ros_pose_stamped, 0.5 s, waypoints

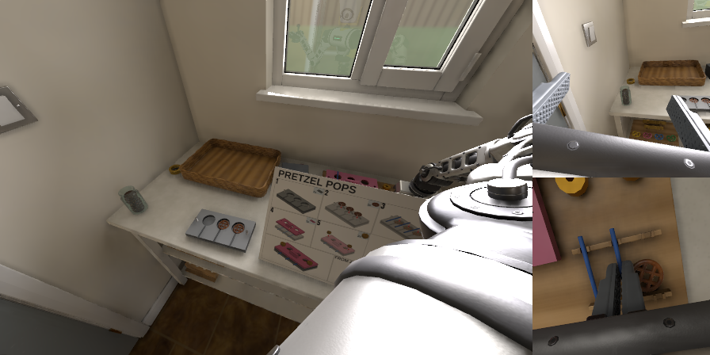R 161 -732 33, 16 -23 -96, -82 -57 0, 4. L 339 423 423, 77 -63 -7, -61 -71 -35, 110. Base. Head -36 42. Camera 108 -49 574, 60 -44 -67, -59 -81 0
right_pose: {position: {x: 0.1611, y: -0.7317, z: 0.0326}, orientation: {x: 0.878, y: -0.459, z: 0.123, w: 0.064}}
right_gripper: {position: 0.0044}
left_pose: {position: {x: 0.3391, y: 0.4231, z: 0.4233}, orientation: {x: 0.634, y: -0.365, z: 0.673, w: 0.110}}
left_gripper: {position: 0.1100}
base: {forward: 0.0000, left: 0.0000, turn_left: 0.000}
head: {pan: -0.630, tilt: 0.733}

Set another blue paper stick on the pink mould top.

right_pose: {position: {x: 0.1788, y: -0.7322, z: 0.0643}, orientation: {x: 0.878, y: -0.458, z: 0.123, w: 0.066}}
right_gripper: {position: 0.0064}
left_pose: {position: {x: 0.3388, y: 0.4239, z: 0.4235}, orientation: {x: 0.634, y: -0.365, z: 0.673, w: 0.111}}
base: {forward: 0.0000, left: 0.0000, turn_left: 0.001}
